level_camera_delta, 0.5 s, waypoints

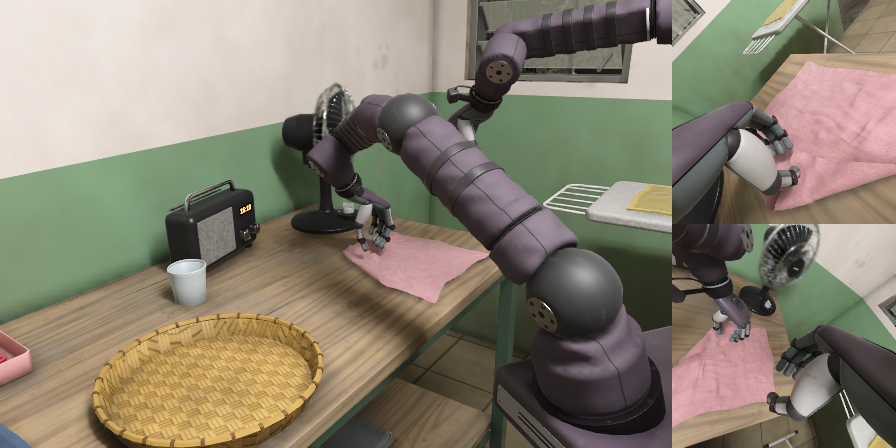R 257 278 1153, 0 100 0, -30 0 95, 33, tips 15 18 139, 21 66 140, 4 66 140, -12 67 136, -27 70 121. L 73 478 1239, 0 100 0, -85 0 -52, 26, tips 15 -21 139, 21 -63 141, 4 -62 140, -12 -63 136, -27 -66 121. Camera 1339, -1 32 95, 100 3 0

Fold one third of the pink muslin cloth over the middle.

R500500499500500500501t500500500i500500500m500500500r500500500l500500500 L499528501500500500501t500500500i500500499m500500499r500500500l500500500
